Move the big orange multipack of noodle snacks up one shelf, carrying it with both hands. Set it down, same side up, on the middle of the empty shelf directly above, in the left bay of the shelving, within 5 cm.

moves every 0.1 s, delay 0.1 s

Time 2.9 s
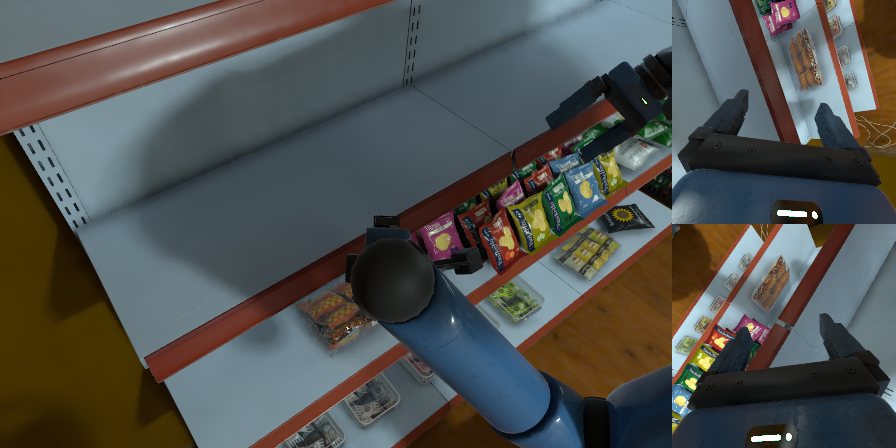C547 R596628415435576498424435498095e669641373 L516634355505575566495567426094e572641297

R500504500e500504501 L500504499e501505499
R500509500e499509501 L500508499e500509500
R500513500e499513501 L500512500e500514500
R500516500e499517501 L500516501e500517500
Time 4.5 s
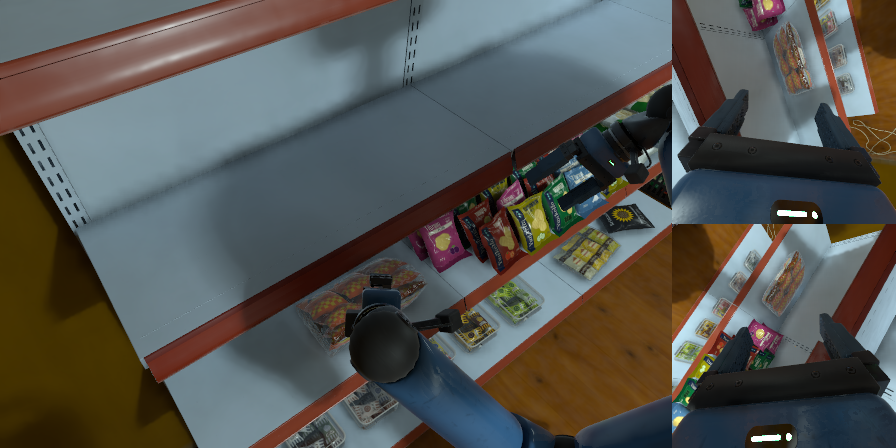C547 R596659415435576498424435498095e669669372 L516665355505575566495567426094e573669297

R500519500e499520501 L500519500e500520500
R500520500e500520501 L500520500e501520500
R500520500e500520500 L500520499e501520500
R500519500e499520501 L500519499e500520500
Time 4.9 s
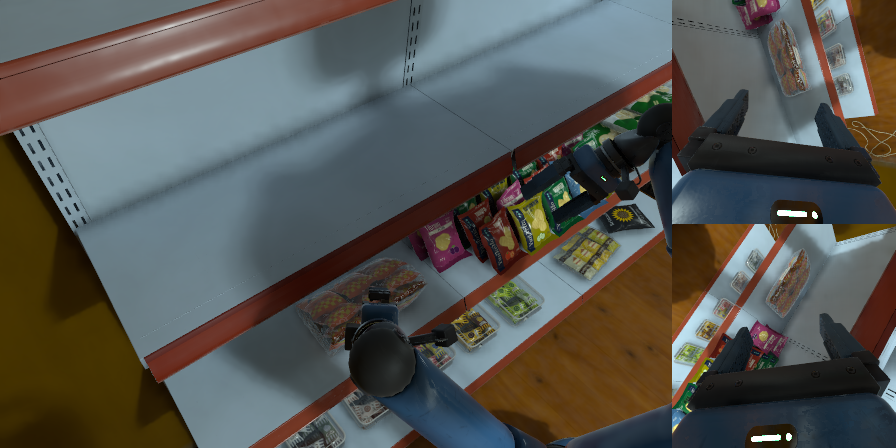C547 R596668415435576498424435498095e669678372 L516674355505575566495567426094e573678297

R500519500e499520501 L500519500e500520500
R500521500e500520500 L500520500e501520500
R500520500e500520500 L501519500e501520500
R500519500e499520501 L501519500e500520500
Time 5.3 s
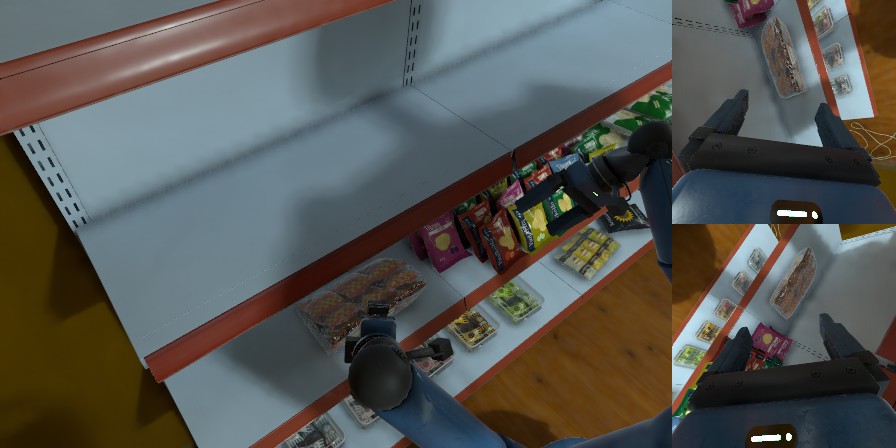C547 R596677415435576498424435498095e669687372 L516683355505575566495567426094e573687297

R500518500e499520501 L500519500e500520500
R501520499e500520500 L500520500e501520500
R501521499e500520500 L500521500e501520500
R500520500e500520501 L500520500e500521500
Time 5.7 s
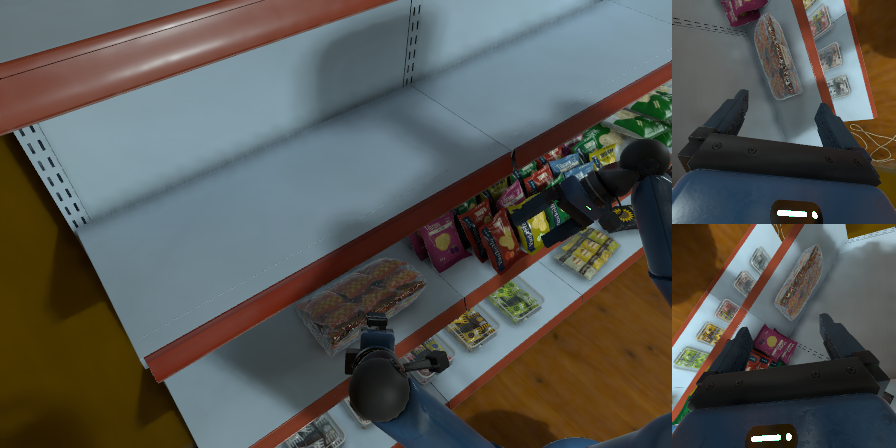C547 R596686415436576498424435498095e669696372 L516692355505575566495567426094e573696297

R500519500e499520501 L500519500e500520500
R500519500e499520501 L500519500e500520500
R500519500e499520501 L500519500e500520500
R500517500e498519503 L500516500e498520500
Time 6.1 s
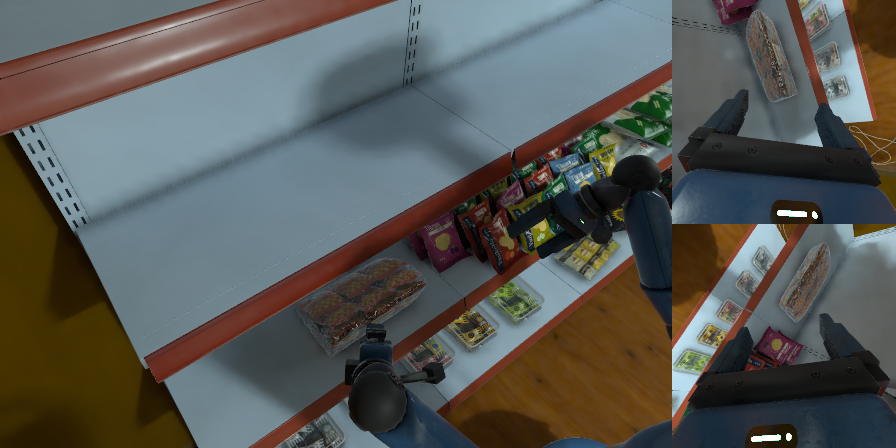C547 R596693415435576498424435498095e669705372 L516699355505575566495567426094e573705297

R500513500e497517504 L500512500e497518501
R500508500e498511503 L500508500e498512500
R500504500e499505501 L500504500
Re500501500
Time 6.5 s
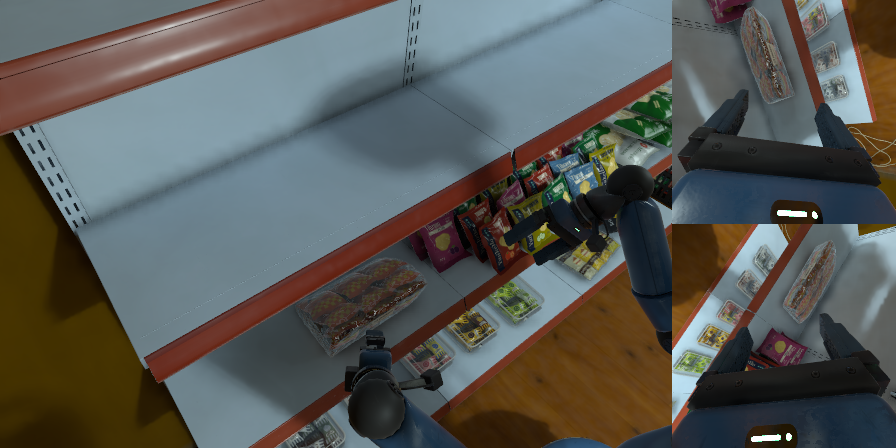C547 R596699415435576498424435498095e668712373 L516705355505575566495567426094e572712297

hold
hold
R499502500 L499503500501500500500
R492512503500502504500 L493512505504499500500
R483523506501505508500 L485522510508498500500
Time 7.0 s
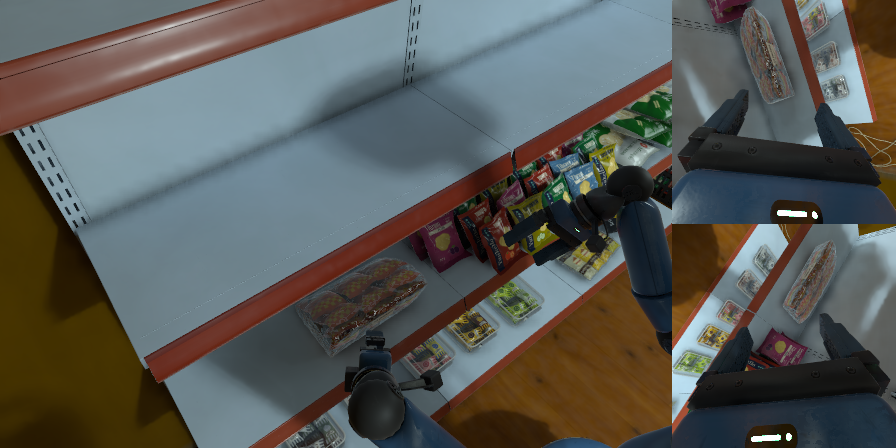C547 R596700415435576498424435498095e668713373 L516706355505574567495567426094e572713297

R477532508502508511500 L480531514512498499500
R473537509502509514500 L476535516514498499500
R472539510502509515500 L474538516514498500500
R472539511503509515500 L474538517514497500500
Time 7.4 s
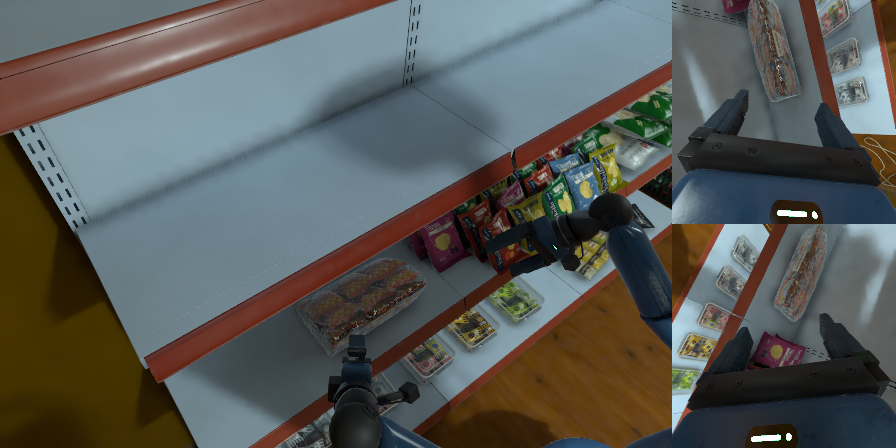C547 R586713418424565506435424504095e676716363 L508718361504562578497578438094e576714295

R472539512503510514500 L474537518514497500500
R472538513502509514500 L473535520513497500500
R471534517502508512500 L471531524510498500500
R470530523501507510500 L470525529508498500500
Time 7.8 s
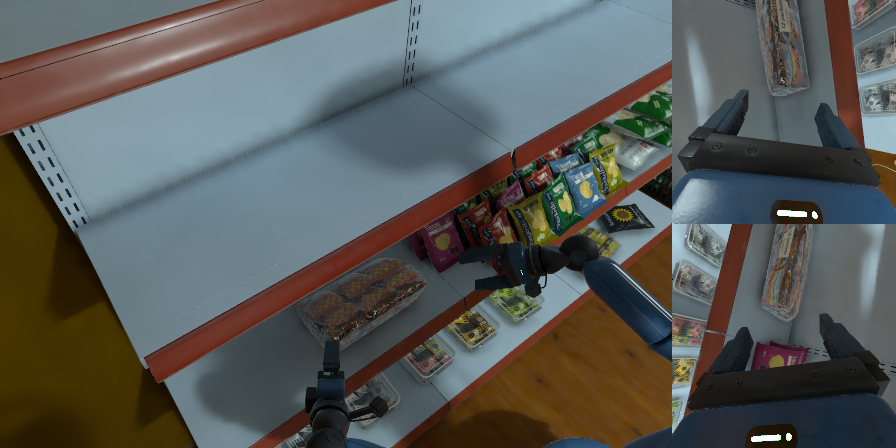C547 R573730423414548519453412509095e680716357 L496734369501545589499589455094e572713296

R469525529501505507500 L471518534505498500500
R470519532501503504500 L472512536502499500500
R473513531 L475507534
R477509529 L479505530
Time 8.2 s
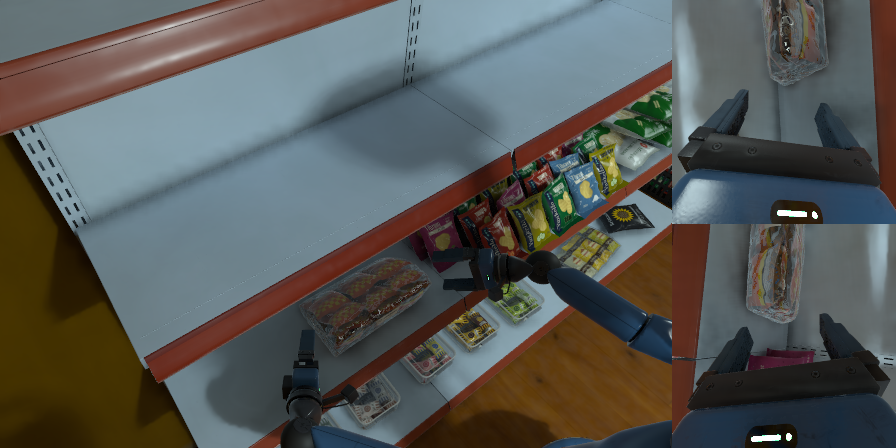C547 R560741435411538526464407511095e671715366 L483743384500537593500593463094e557706303

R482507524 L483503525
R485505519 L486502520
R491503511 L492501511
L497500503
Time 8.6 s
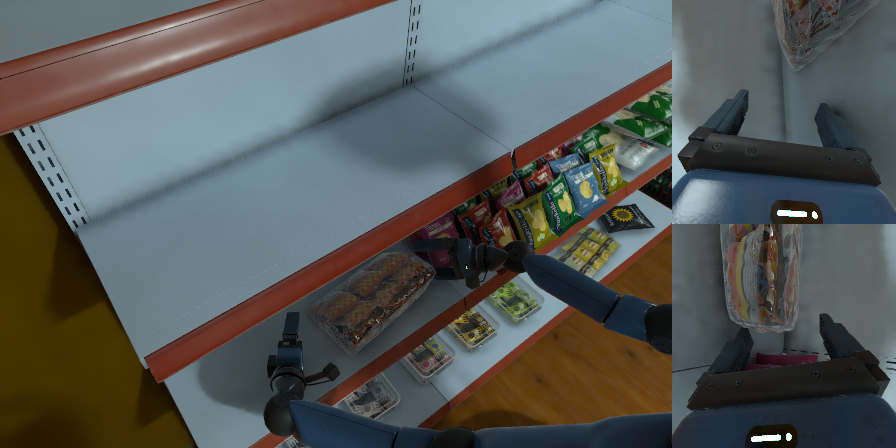C547 R551744446411537526464407511094e661710376 L475745395500537593500593463094e545696311

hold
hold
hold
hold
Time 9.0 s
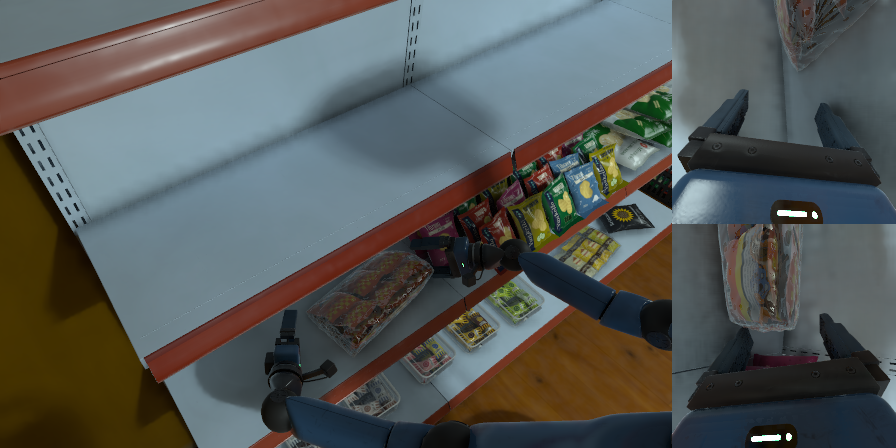C547 R550745446411538526464407511095e660710377 L475745396500537593500593463094e544695312

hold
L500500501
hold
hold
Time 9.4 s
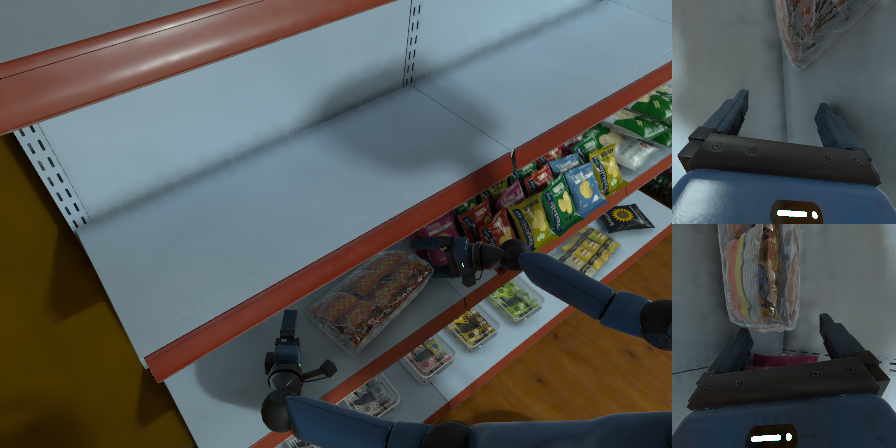C547 R550745447411538526464407511095e660710377 L475745396500537593500593463094e544695312

hold
R495501502500497500500 L509501501500494500500
R489501504500494500500 L519502502500488500500
R485502506500492500500 L526502503500485500500
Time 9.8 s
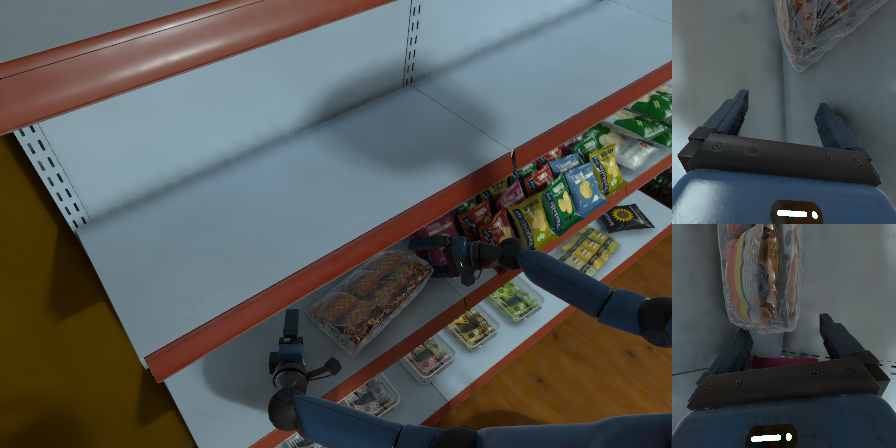C547 R549745447410538524464407509095e659709378 L477746396494538592503593462094e547698311

R484502505500491500500 L526500505500485501500
R483501502500492500500 L527500510501489500500
R483501500500493500500 L526500515501495500500
R484501497500493500500 L523500518501500500500
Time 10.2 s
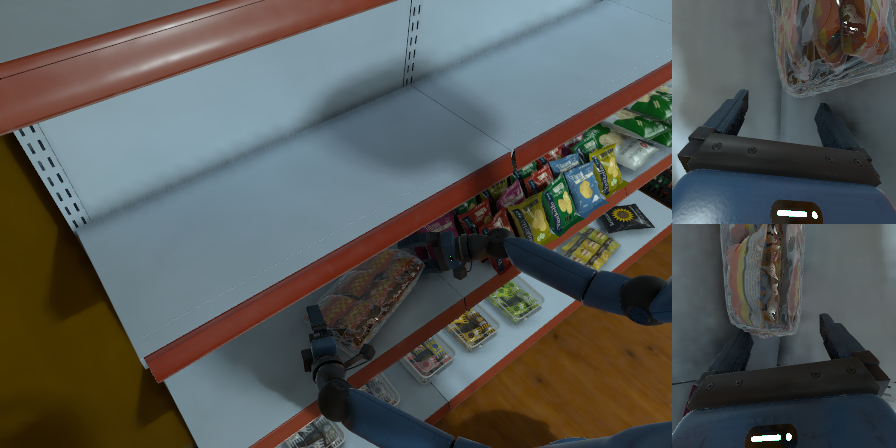C547 R542746449408537512463407505095e651703386 L489746400477538590509593464094e568710306

R486501496500494500460 L520500519500504500460
R488500495499495500460 L518500518500506500460
R490499495499496500460 L514500515501505500460
R493499496 L509500510501503499500
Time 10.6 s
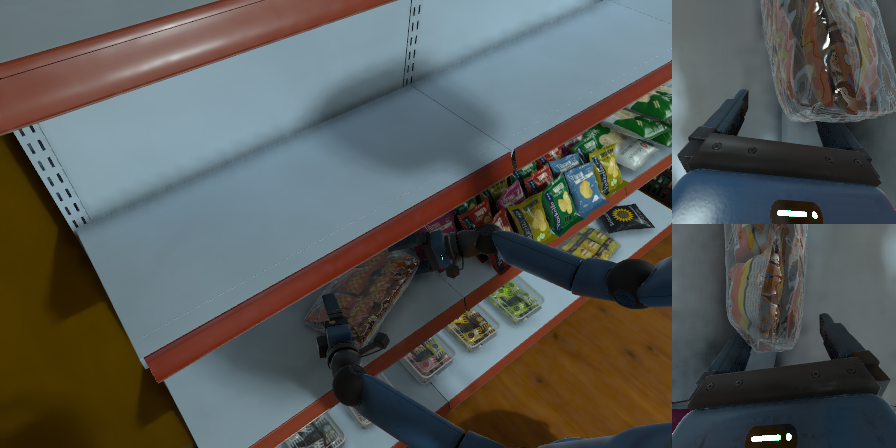C547 R536746447408538504462407502088e645697392 L496746407482538591506593463087e572711308

R495498496500500501460 L506498506501502499460
R496499496500500501490 L504498503501501499460
R496499496499500501490 L503498503501500499490
R496498497499500501490 L503499503501500499490
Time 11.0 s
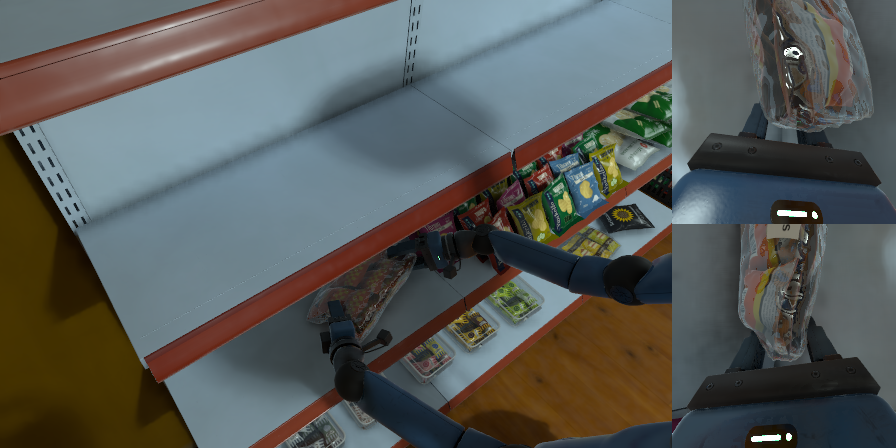C547 R534746447408538504462407501056e643695393 L498746409483538591506593463032e571711309

R496499497499500500490 L503499503500501499490
R496498496 L503499503500501500490
R496498496 L503498504501500500478
R496498496500499501490
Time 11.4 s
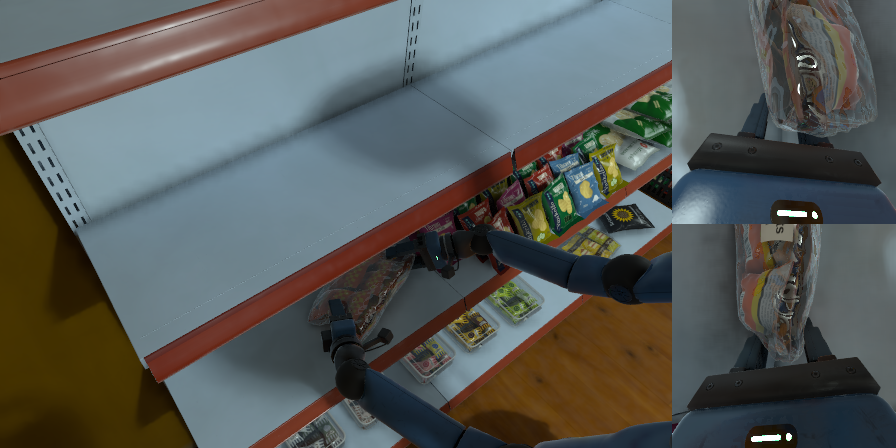C547 R533746446408539504462408501048e642695393 L499746410483538591506592462033e572711309

R497498496500499501490 L503499503
R498498497499500501490
R498499497499500501490
R498498497499500501490
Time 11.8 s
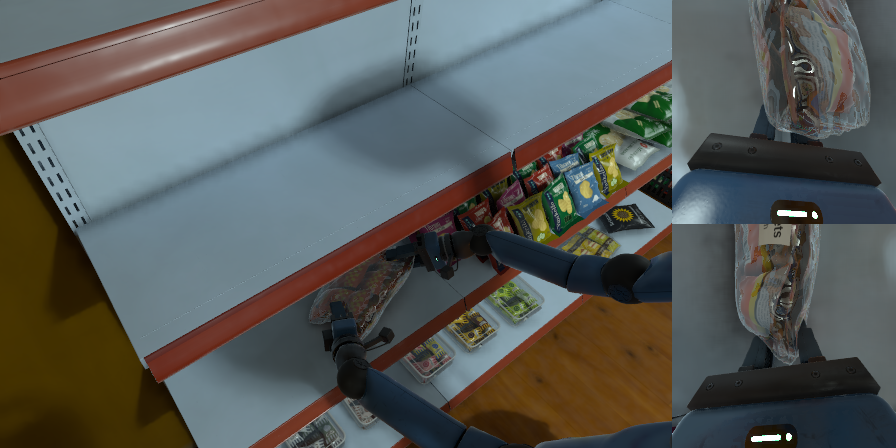C547 R533746446408538504462408501033e642694393 L499746410483538591506593463023e572711309

R498497497499500501490 L501499502501501499497
R499498497500499501491
hold
hold
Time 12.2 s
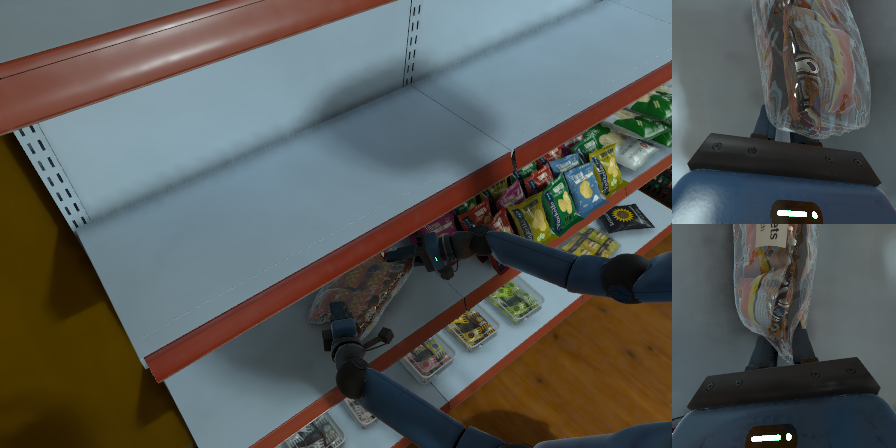C547 R533746446408538504462408501024e642694393 L499746411484538591506593463022e572711309

R500499500500500500500 L500499500500500500500
hold
R500498498500500501507
R499498498
